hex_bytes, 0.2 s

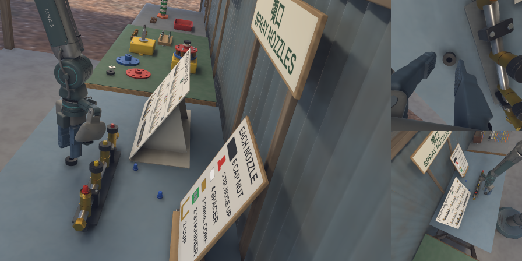R -256 592 836, 0 100 0, 76 0 -65, 44. Base. Camera 1460, 8 48 87, 99 -16 0

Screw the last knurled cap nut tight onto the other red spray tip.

8018038A780080080083C800800800
